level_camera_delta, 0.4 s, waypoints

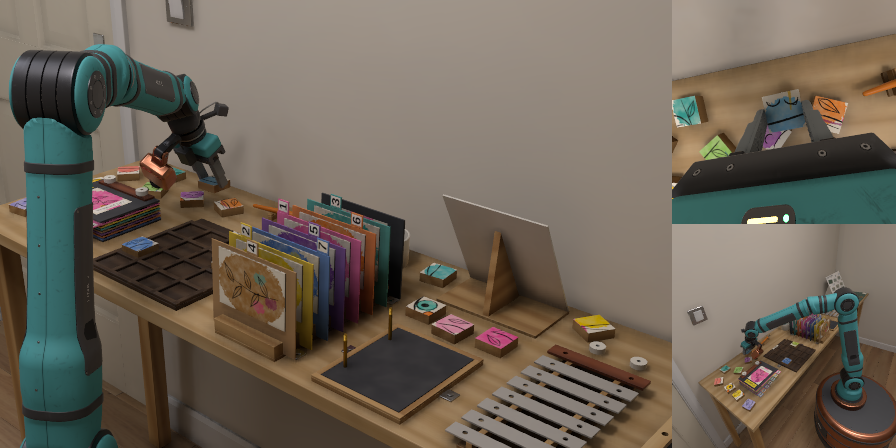R -269 759 1975, 26 90 34, 78 1 -63, 49. Camera 817, 0 40 92, 100 0 0

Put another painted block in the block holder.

R479482347499501500490
